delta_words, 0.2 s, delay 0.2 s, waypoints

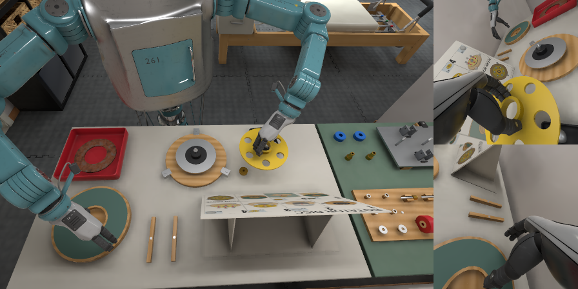R -302 648 145, -8 99 6, 79 10 -60, 89, tips 15 -5 124, 21 99 126, 4 99 125. L 180 612 413, 1 100 0, 67 -1 75, 46, tips 15 -13 125, 24 -74 125, 6 -75 125. Base. Camera 736, 3 83 56, 100 -3 0

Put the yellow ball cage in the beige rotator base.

R right 0 tipaway 0t500500500m500500501 L left 104 up 5 away 5 cw 1 tipleft 1 close 14t501484498i499509499m500507499 B500501500
